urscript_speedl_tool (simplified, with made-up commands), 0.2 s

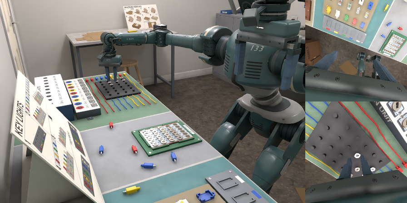R -224 450 1302, 0 100 1, -99 0 15, 26. L 233 193 553, 0 100 0, -54 0 84, 110. Base. Camera 501, -1 41 91, 100 3 0

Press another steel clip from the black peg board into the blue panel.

right: speedl(in_tool([-0.019, 0.015, 0.028, 0.00, 0.00, 0.00]), a=5)
right: rq_move(195)
left: speedl(in_tool([0.000, 0.000, 0.000, 0.00, 0.00, 0.00]), a=5)
left: rq_move(0)
set_base([0.000, 0.000, 0.00])
